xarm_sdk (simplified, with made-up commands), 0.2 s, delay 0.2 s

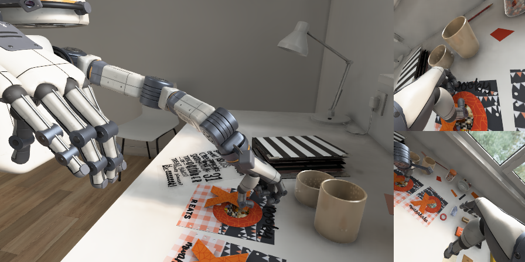R 400 -250 1020, 0 1 -100, 100 0 0, 96, tips 15 -12 123, 21 106 124, 4 106 125, -13 107 122, -28 104 102. L 609 44 771, -5 -3 -100, -89 -45 6, 18, tips 17 -24 106, 17 -71 107, 6 -44 74, -10 -40 66, -21 -39 60. Camera 595 -440 1132, -24 91 -34, 97 25 -3
right.set_servo_cartesian([400.4, -250.1, 1020.1, -180.0, -0.5, 90.0])
right.set_gripper_position(850)
right.move_thumb(14.9, -12.0, 123.1)
right.move_index(21.1, 105.6, 124.2)
right.move_middle(3.9, 106.3, 125.3)
right.move_ring(-12.5, 106.7, 121.6)
right.move_little(-28.1, 104.4, 102.2)
left.set_servo_cartesian([609.1, 44.0, 771.3, 176.5, 0.1, -63.1])
left.set_gripper_position(158)
left.move_thumb(16.6, -24.3, 106.1)
left.move_index(17.0, -70.6, 107.3)
left.move_middle(6.4, -43.7, 74.2)
left.move_ring(-9.7, -40.2, 66.2)
left.move_little(-21.2, -38.9, 59.6)

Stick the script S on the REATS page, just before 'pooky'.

right.set_servo_cartesian([400.4, -250.0, 1020.4, -180.0, -0.5, 90.0])
left.set_servo_cartesian([566.3, 126.4, 787.9, 177.6, 0.4, -56.8])
left.set_gripper_position(157)
left.move_thumb(16.5, -24.0, 106.2)
left.move_index(17.3, -70.3, 107.0)
left.move_middle(6.4, -43.7, 74.3)
left.move_ring(-9.8, -40.3, 66.2)
left.move_little(-21.0, -38.8, 59.6)
